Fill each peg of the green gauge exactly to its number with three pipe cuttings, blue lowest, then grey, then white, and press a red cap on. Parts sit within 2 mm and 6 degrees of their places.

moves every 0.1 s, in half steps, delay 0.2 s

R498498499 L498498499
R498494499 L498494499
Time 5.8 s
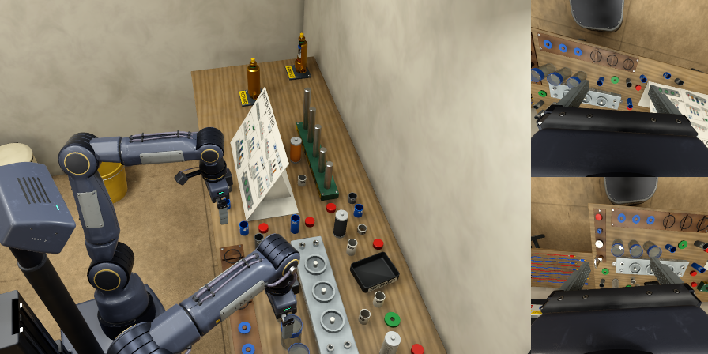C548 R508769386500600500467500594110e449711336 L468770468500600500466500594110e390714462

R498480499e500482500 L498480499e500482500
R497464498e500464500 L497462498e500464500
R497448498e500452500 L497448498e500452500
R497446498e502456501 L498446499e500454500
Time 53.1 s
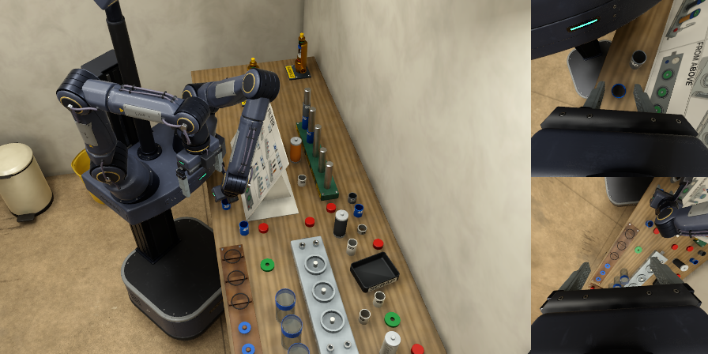C548 R459751474500600500565500576110e385694500 L462842541476584549590500544052e497729552

L499498502
hold
hold
L500500503
L502500504
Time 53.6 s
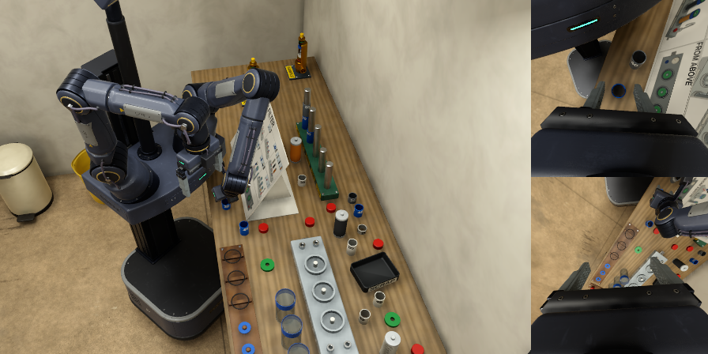C548 R459751474500600500565500576110e385694500 L462842541476584549590500544052e497729552

hold
hold
hold
L497516500
L496532499
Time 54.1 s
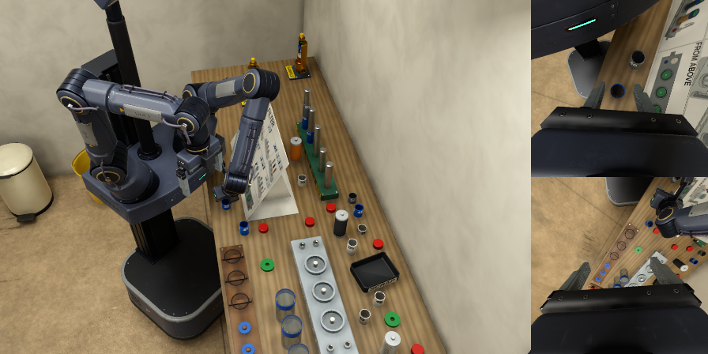C548 R459751474500600500565500576110e385694500 L463842541476584549590500544052e497729552

L494542501
L497540500498502499460
L499536502498502499460
L499526502500500500460
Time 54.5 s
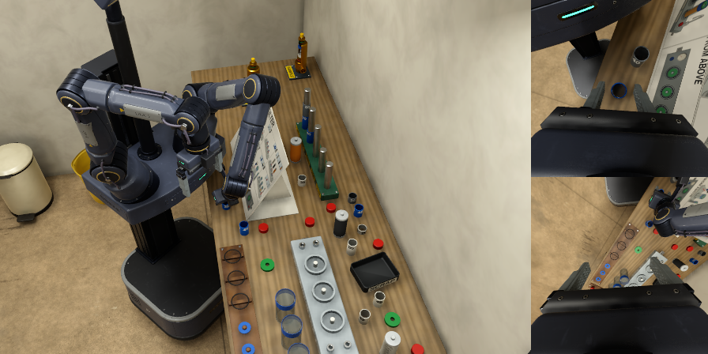C548 R459751474500600500565500576110e385694500 L462848541476583550590500544052e498734548

L500514503
L502504501500500500460
L499500502497500500466
hold
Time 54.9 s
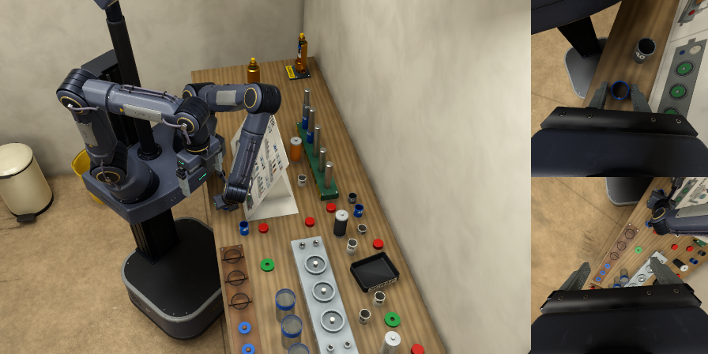C548 R459751474500600500565500576110e385694500 L462853541476583550590500543031e498737546

L499500502500500500500
hold
hold
hold
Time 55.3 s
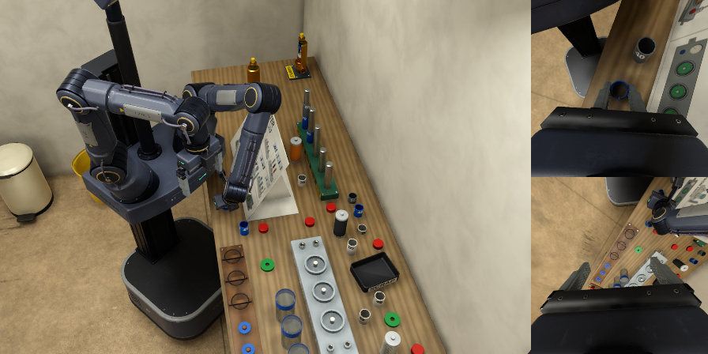C548 R459751474500600500565500576110e385694500 L462853541476584549590500543031e498737546

L503464505498498499500e504476527
L510428510498494499500
L524404521500486500500
L536400531502478501500
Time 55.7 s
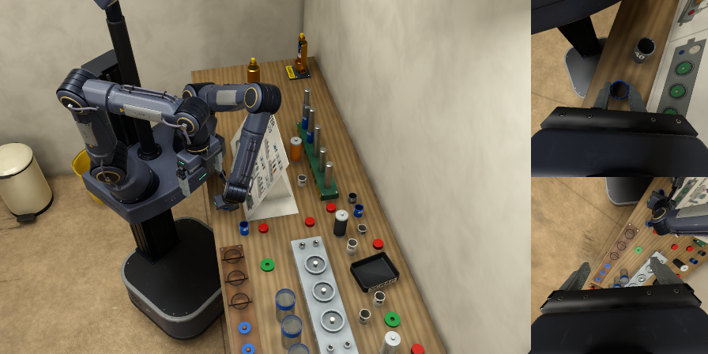C548 R459751474500600500565500576110e385694500 L463846542476584548589500545031e499732551

L547400537502474501500
L549402539500472500500
L549402541500472500500
L550402540502472501500
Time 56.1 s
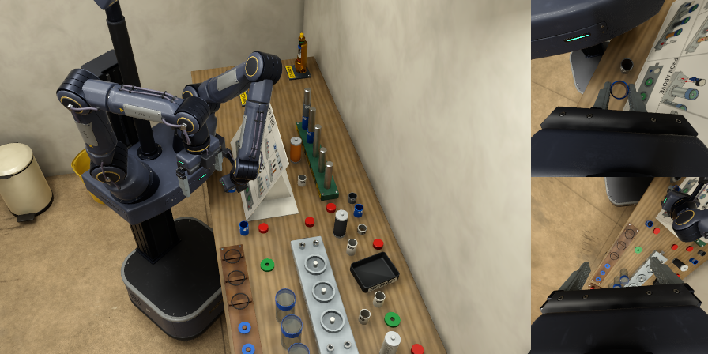C548 R459751474500600500565500576110e385694500 L471829547469584544582500557031e498716572

L552402541502470501500
L555404541502468501500
L556406542500468500500
L558408543500468500500
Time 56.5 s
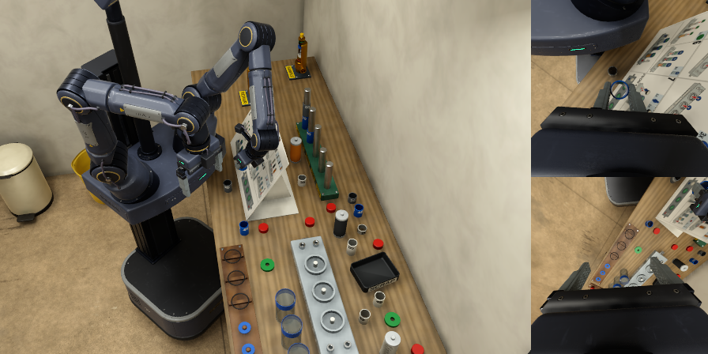C548 R459751474500600500565500576110e385694500 L481809555460584537569500573031e491706592

L559412544502466501500
L565416547502464501500
L565426547502464501500
L567440548500464500500
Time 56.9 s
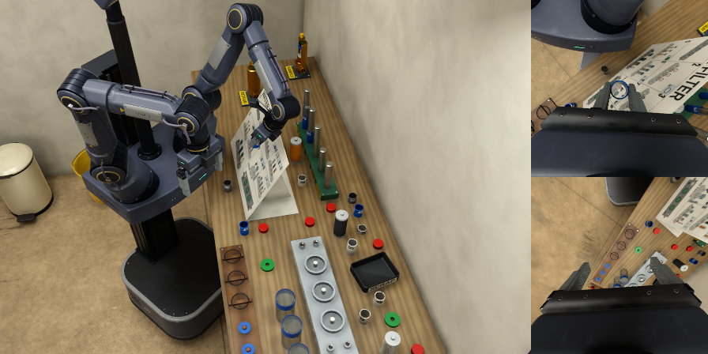C548 R459751474500600500565500576110e385694500 L493791564453584526550501587031e482701605

L568464549500464500500
L571488552500462500500
L571506549502462501500
L571514549501462498500
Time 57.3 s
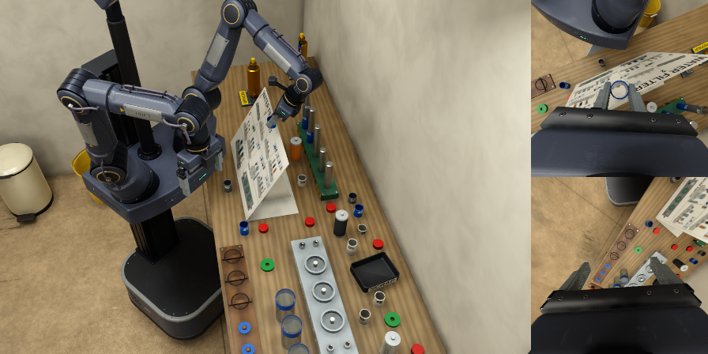C548 R459751474500600500565500576110e385694500 L508781573447584513526501597031e481701609

L570528548501462498500
L573540550500460500500
L575550550500460500500
L577552551501460498500
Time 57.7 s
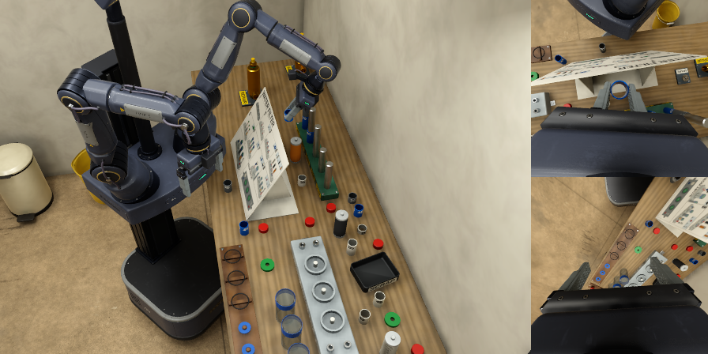C548 R459751474500600500565500576110e385694500 L524786584445584497495501600031e489706609

L575550550501460498500e554544515
L571546549500462497500
L562538541498468499500
L545528530500476500500
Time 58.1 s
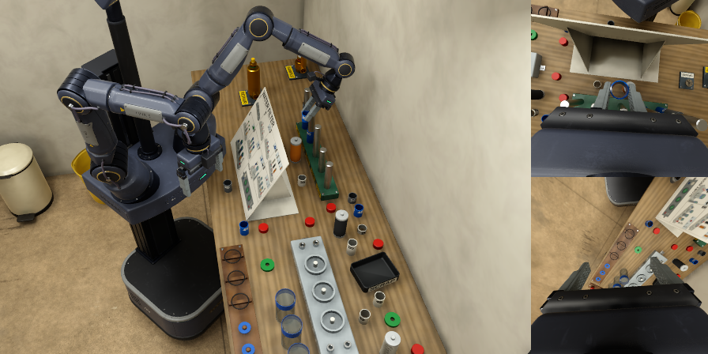C548 R459751474500600500565500576110e385694500 L539795593447584484471500596031e500714612

L523514516501486498500
L506504505
hold
hold
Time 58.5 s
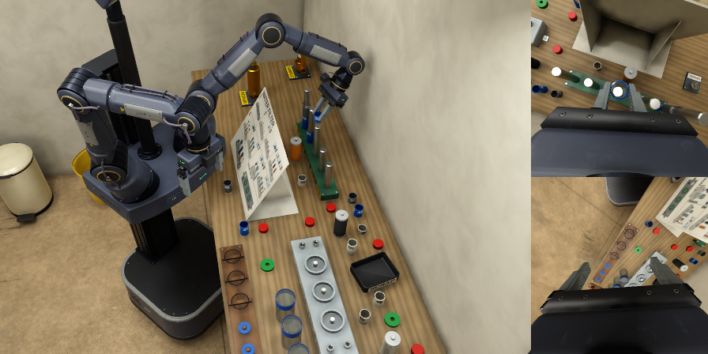C548 R459751474500600500565500576110e385694500 L547801599451584476457501590031e504719613

hold
hold
L494498498
hold
L495496496
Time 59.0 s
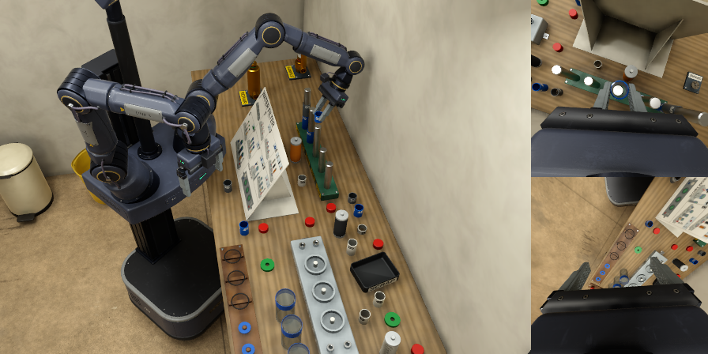C548 R459751474500600500565500576110e385694500 L547801599451584476457501590031e504719613

hold
hold
L497498500
L497508500
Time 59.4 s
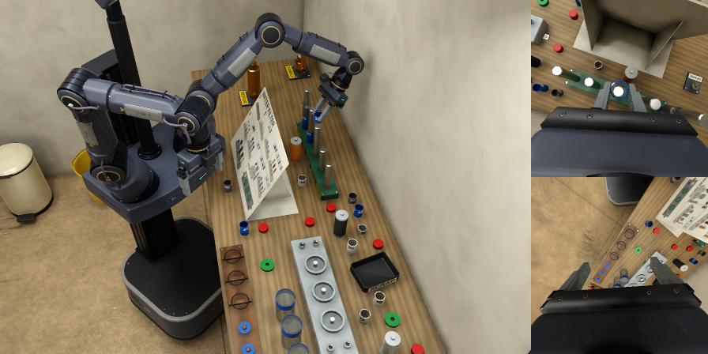C548 R459751474500600500565500576110e385694500 L547801598451584476457501590031e504719613

L497526500
L497538500
L498538499
L497538500500500500500
L497550500
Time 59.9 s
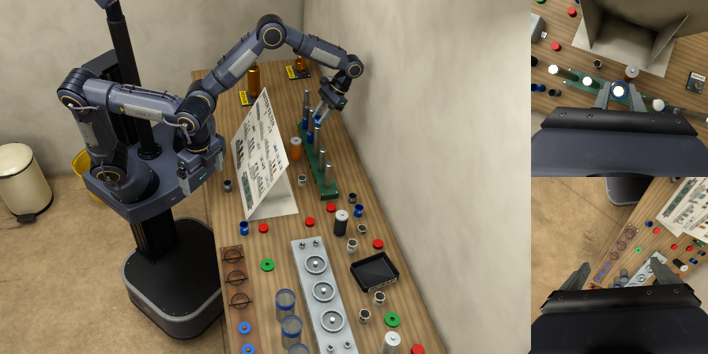C548 R459751474500600500565500576110e385694500 L547806598451584476457500590031e506721612

L497564500
L498568499
L497566500
L497566500
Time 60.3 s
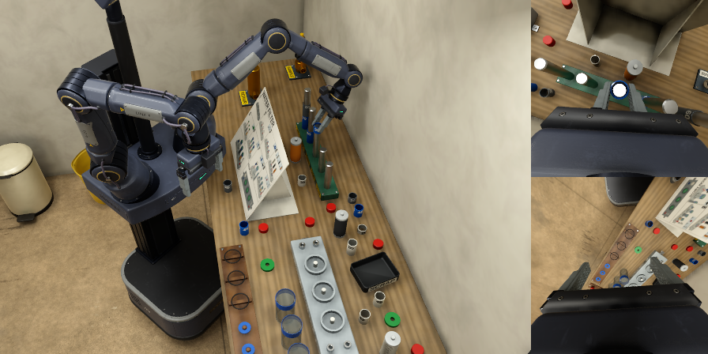C548 R459751474500600500565500576110e385694500 L547817598451584476457500590031e510727612

L497568500
L497566500
L497566500
L498566499
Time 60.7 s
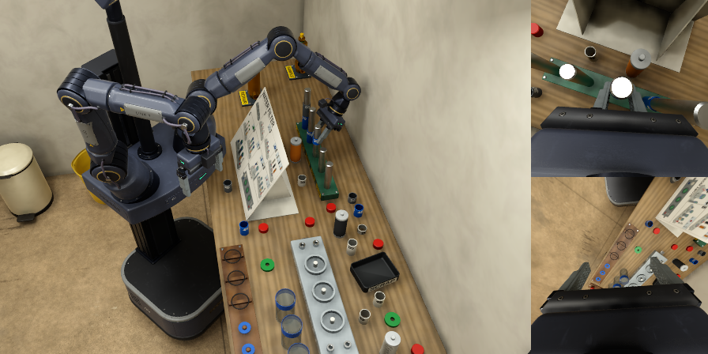C548 R459751474500600500565500576110e385694500 L547831598451584476457500590031e515734612

L498558499
L497536500
L497516500500500500521
hold
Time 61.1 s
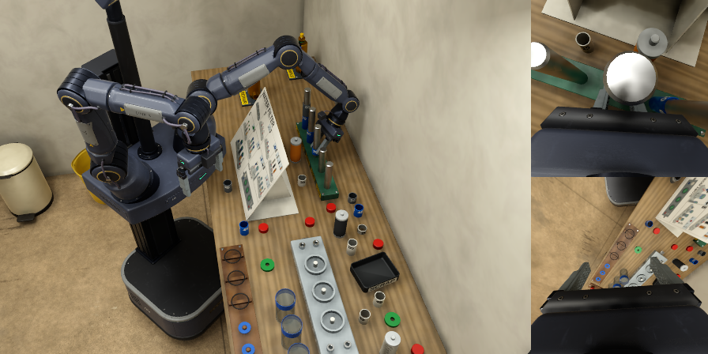C548 R459751474500600500565500576110e385694500 L547844598451584476457500590031e519741612

hold
hold
hold
hold
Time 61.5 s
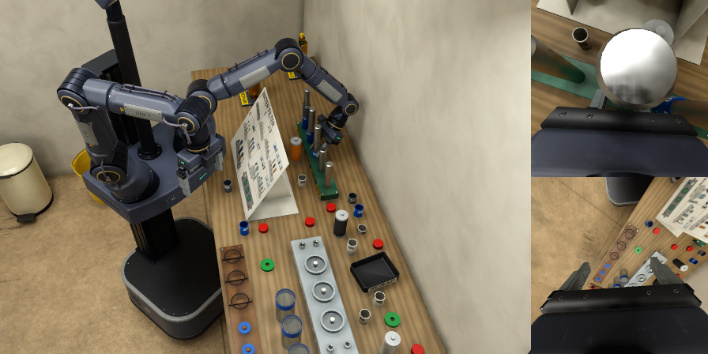C548 R459751474500600500565500576110e385694500 L547846598451584476457500590051e519742612

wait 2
L497470500
L497438500
L496408499
L496396499
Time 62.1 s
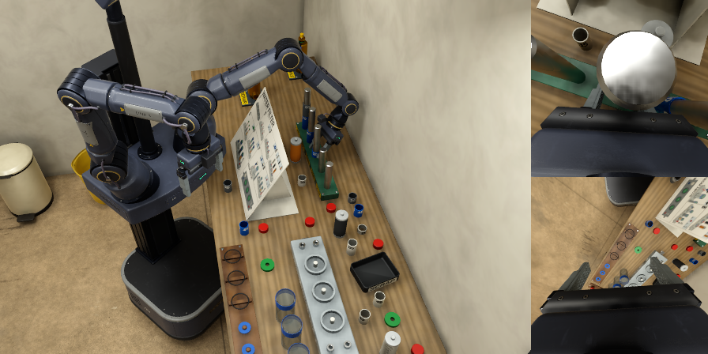C548 R459751474500600500565500576110e385694500 L547840598451584476457500590052e518738612

L498386499
L498384499
L497384498
L498388493500502500500
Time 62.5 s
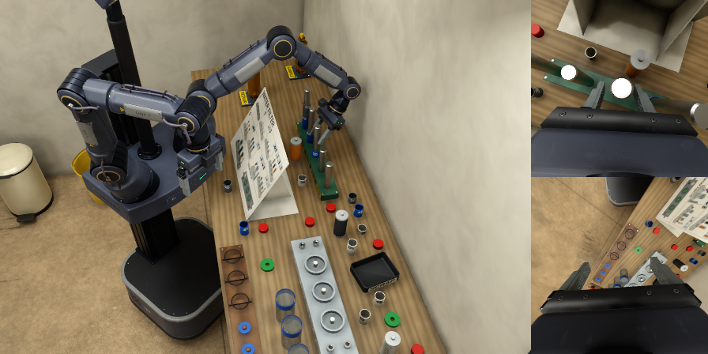C548 R459751474500600500565500576110e385694500 L547818598451584476457500590052e510726612

L502416478502508497500
L508448458503516492500
L512482433506524487500
L516504418505528484500
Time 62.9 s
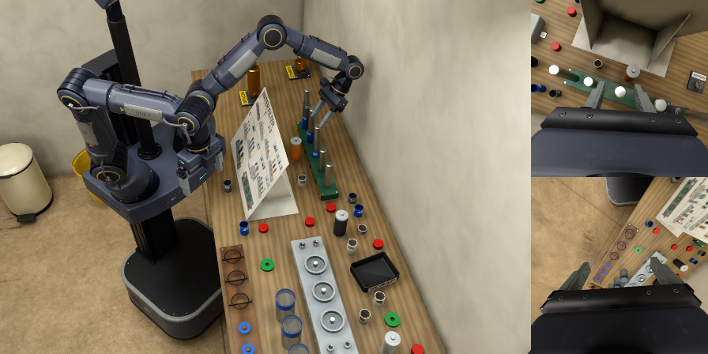C548 R459751474500600500565500576110e385694500 L548801594452585480462500592052e505719610

L518516410505532481500
L521518407505534481500
L521518407503534480500
L521518407502532478500
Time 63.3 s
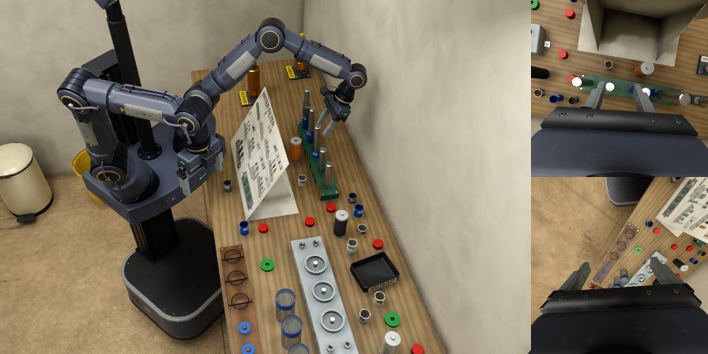C548 R459751474500600500565500576110e385694500 L552803579459591491480500598052e506719600

L519520408501532480500
L520520404499534479500
L522520405499532479500
L522518405496532479500
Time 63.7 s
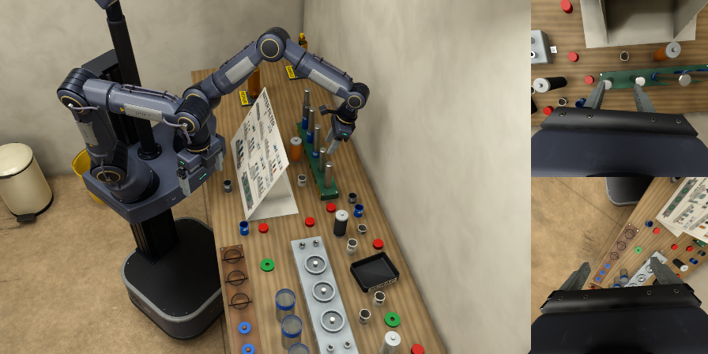C548 R459751474500600500565500576110e385694500 L556807559471596501503500600052e508722590

L521520402496534479500
L520518404493534479500
L521518402493534479500
L522518405492532481500
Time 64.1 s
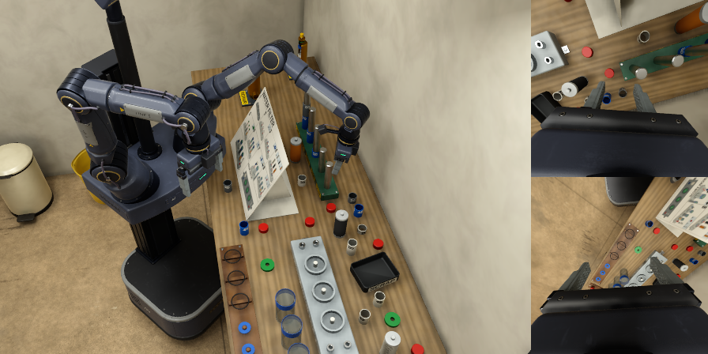C548 R459751474500600500565500576110e385694500 L561811539486599504527500596052e509726578

L520520401492532481500e510540452
L520520401489532481500e509542453
L521520402488532483500
L521520402488534483500
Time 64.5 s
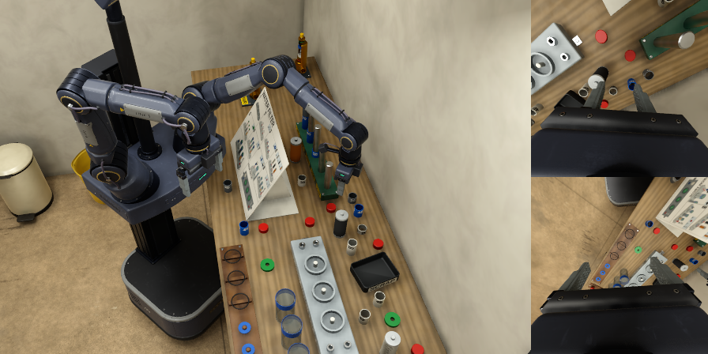C548 R459751474500600500565500576110e385694500 L566816517501600500551500586052e511733568

L518522407488530483500
L515526420488526486500
L511546437490522490500
L510568449493518492500
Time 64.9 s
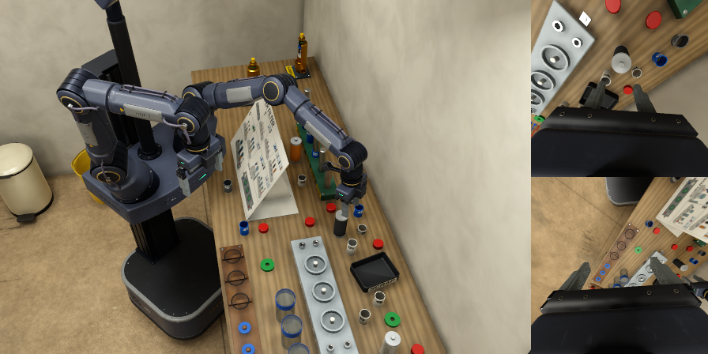C548 R459751474500600500565500576110e385694500 L570820500510599492566500575052e511743559

L507574462494512495500
L505562471494508495500
L501534486495506496500
L498512496
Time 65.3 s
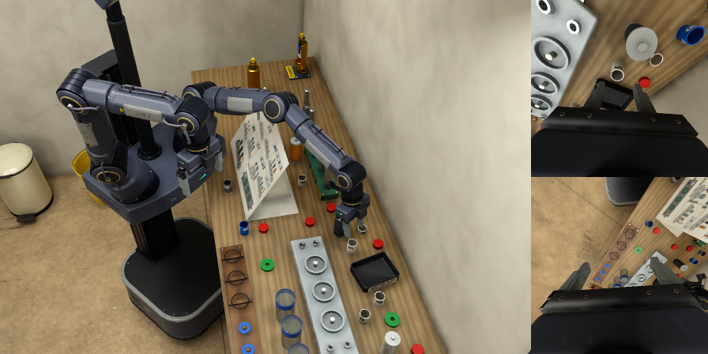C548 R459751474500600500565500576110e385694500 L572833490513598486574500567052e512755553

hold
hold
L499498502
hold
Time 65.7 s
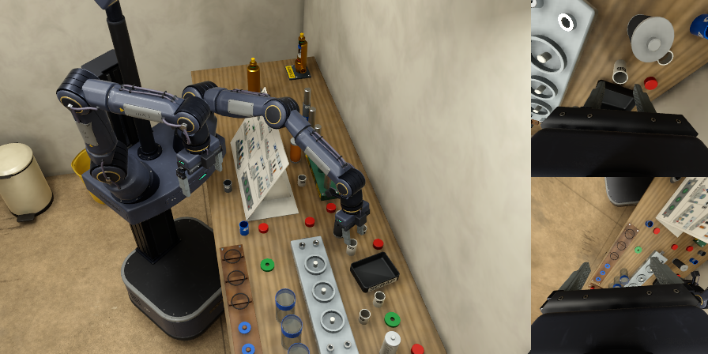C548 R459751474500600500565500576110e385694500 L572836488514598484576500565052e513756553

L499508502
L498524503
L498538503502500501500
L498542503
L498536503500500500460
L498528503500498500460
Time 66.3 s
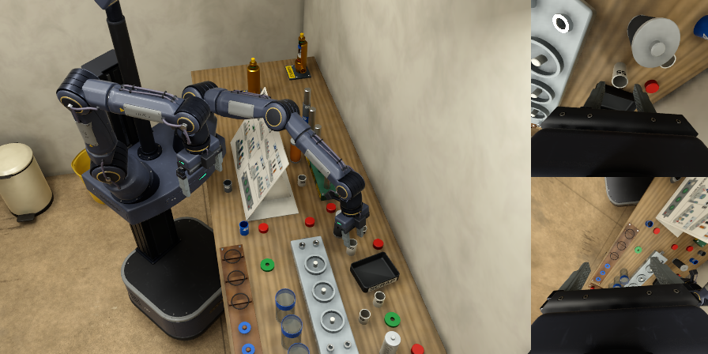C548 R459751474500600500565500576110e385694500 L572843488513598485576500565052e513761552

L496518502500500500460
L497508500
L499500502498500499460
L499498502500500500468
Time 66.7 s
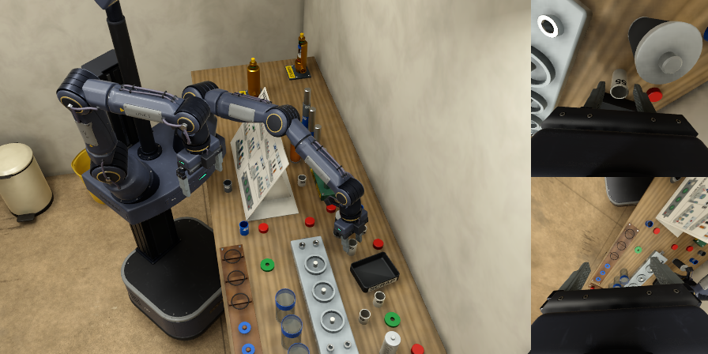C548 R459751474500600500565500576110e385694500 L572848489513598485576500565038e513763551

hold
hold
hold
hold
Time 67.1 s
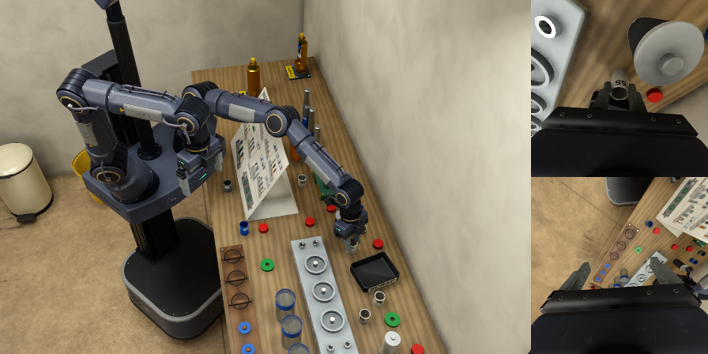C548 R459751474500600500565500576110e385694500 L572848489513598485576500565031e513763551

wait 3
L498498503
hold
hold
L499498502
hold
L499492502
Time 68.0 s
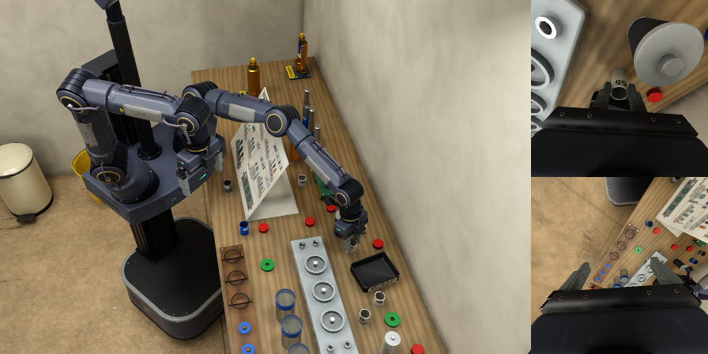C548 R459751474500600500565500576110e385694500 L572848489513598485576500565031e513763551

L498462503
L496426505498498499500
L496398512498494499500
L494390518500492500500
L493388522502492501500
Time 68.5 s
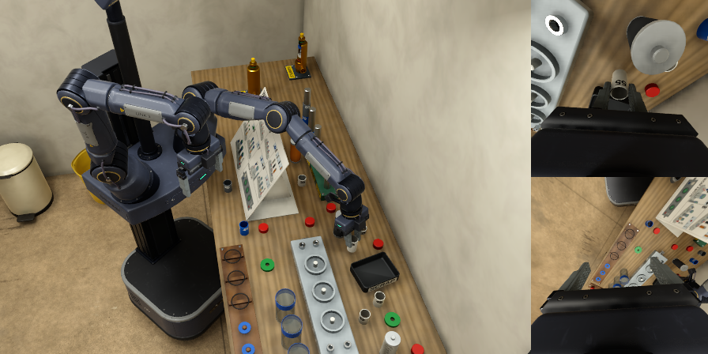C548 R459751474500600500565500576110e385694500 L572838489514598484575500566031e513753554

L492396527502490501500
L491422544500484500500
L487450561500478500500
L483470583500470500500
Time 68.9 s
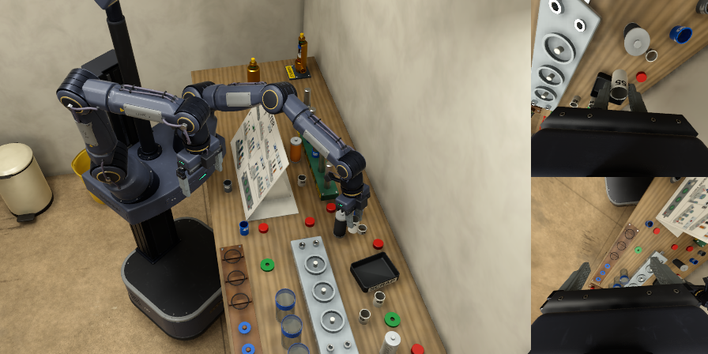C548 R459751474500600500565500576110e385694500 L571816494515598486570500571031e510739560

L480474596500464500500
L478476608500460500500e477432568
L478478605502460501500
L478476605500458500500
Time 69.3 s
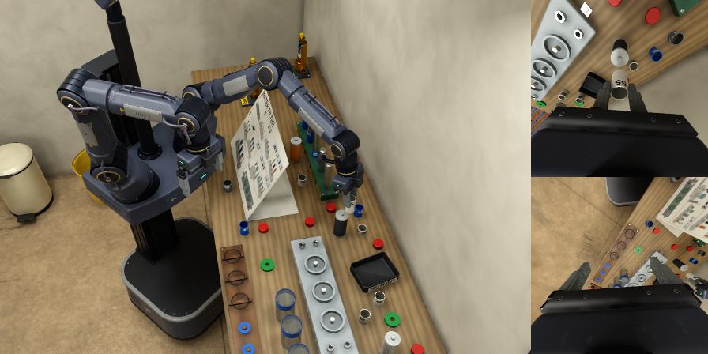C548 R459751474500600500565500576110e385694500 L568810511518598489553500585031e505724572

L476476604500460500500
L478476602500460500500
L478478605502460501500
L478478602502460501500
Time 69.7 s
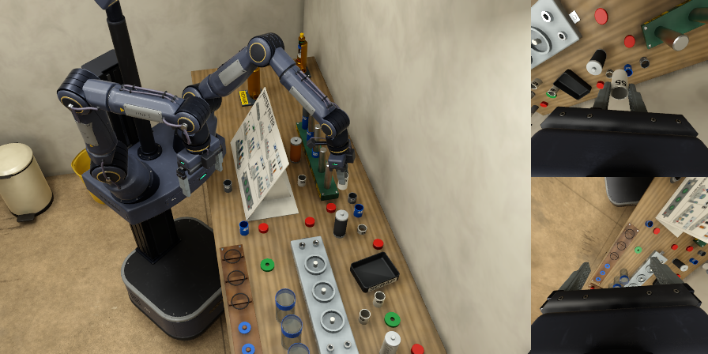C548 R459751474500600500565500576110e385694500 L563805535521598495523500597031e498712584

L477476607500460500500
L476476604500460500500
L478476605500460500500
L478478602500460500500
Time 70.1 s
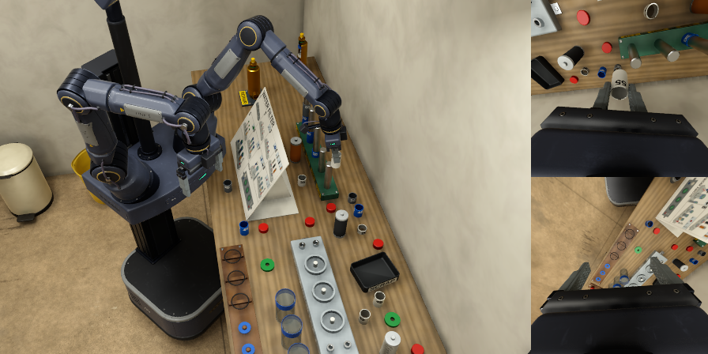C548 R459751474500600500565500576110e385694500 L560801554521598500499501600031e489705594

L478478605500460500500
L475476605502460501500
L476476604502460501500
L476476601500460500500
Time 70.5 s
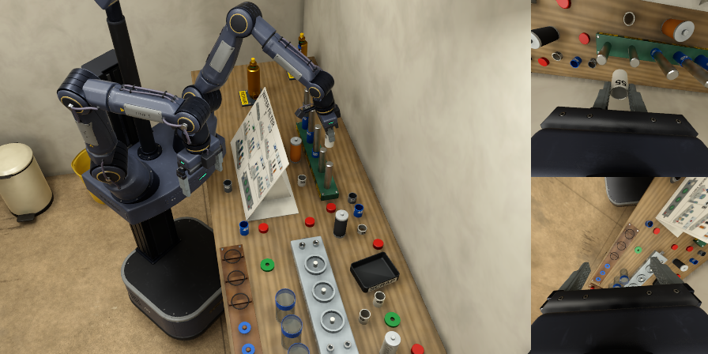C548 R459751474500600500565500576110e385694500 L555797575520598506470501595031e481700604

L478478602500460500500
L476476604500460500500
L475476605500460500500
L475476605500460500500
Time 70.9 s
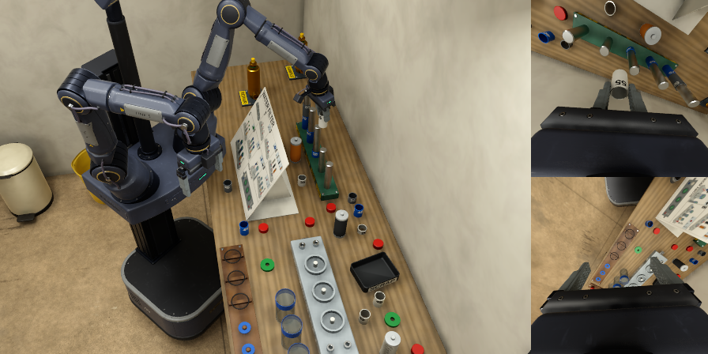C548 R459751474500600500565500576110e385694500 L551792599517598511442501581031e474698611

L475478603502460501500
L475478603502460501500
L475480603500460500500
L476482601501460498500
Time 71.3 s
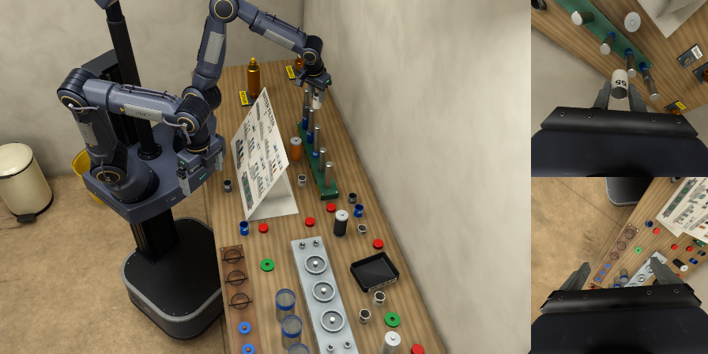C548 R459751474500600500565500576110e385694500 L546788617513598515423500564031e467697616

L476482598501460498500
L480486583500468500500
L483490566500476500500
L489496537502486501500
